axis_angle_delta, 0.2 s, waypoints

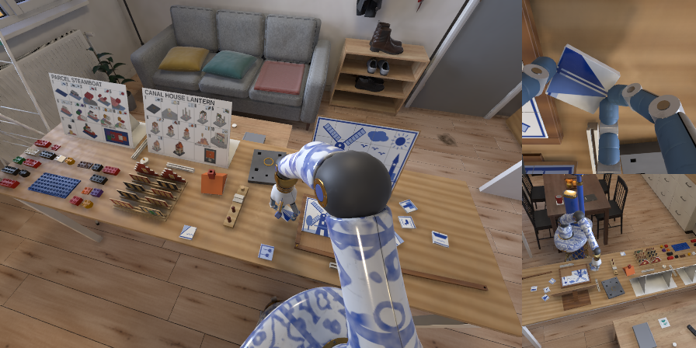R 316 413 60, 1 -1 -100, 1 100 -1, 33, tips 0 -59 148, 6 4 146, -6 4 146. Base. Head 45 54. Camera -8 203 790, 42 42 -81, 71 -71 0

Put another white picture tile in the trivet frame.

position: 2.5 -6.6 0.2; rotation: -0.02 0.02 -1.00 17.0; gripper: 1.8; thumb: 0.0 0.4 0.1; index: -0.4 -0.3 -0.3; middle: 0.5 -0.2 -0.2
base: 0.0 0.0 0.0
